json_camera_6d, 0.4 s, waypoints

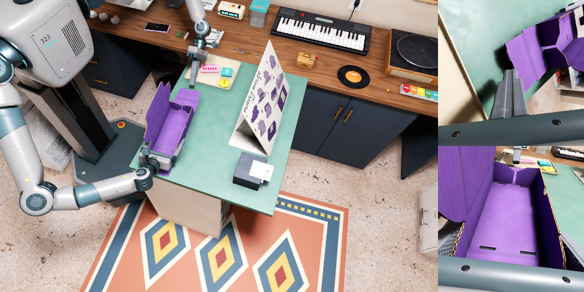R -222 -32 1258, 25 -61 75, 96 24 -13, 120. L -132 -312 1401, -21 95 23, -37 14 -92, 0. Base. Camera 1101, 1 -50 -86
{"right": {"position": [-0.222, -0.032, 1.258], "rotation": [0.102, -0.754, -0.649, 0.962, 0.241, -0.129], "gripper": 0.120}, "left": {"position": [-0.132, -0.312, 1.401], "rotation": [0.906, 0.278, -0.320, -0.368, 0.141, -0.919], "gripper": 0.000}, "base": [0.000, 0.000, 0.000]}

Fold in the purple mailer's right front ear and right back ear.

{"right": {"position": [-0.222, -0.032, 1.259], "rotation": [0.093, -0.742, -0.664, 0.962, 0.238, -0.132], "gripper": 0.114}, "left": {"position": [-0.137, -0.285, 1.416], "rotation": [0.961, 0.244, -0.133, -0.189, 0.223, -0.956], "gripper": 0.000}, "base": [0.000, 0.000, 0.000]}
